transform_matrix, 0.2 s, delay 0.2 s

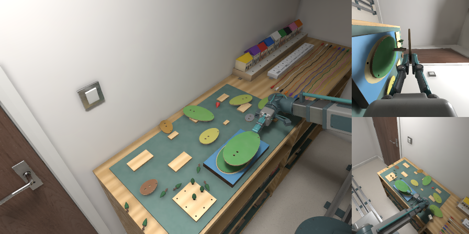R 541 154 956, -13 99 -3, -1 3 100, 5. Base. Camera 247 843 1696, 56 -48 -68, -69 -72 -7
matrix: -0.992 -0.006 -0.127 0.541 -0.127 0.028 0.991 0.154 -0.003 1.000 -0.029 0.956; gripper: 0.005
base: 0.000 0.000 0.000

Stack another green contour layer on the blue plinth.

matrix: -0.992 -0.001 -0.129 0.573 -0.129 0.019 0.992 0.151 0.001 1.000 -0.019 0.948; gripper: 0.000
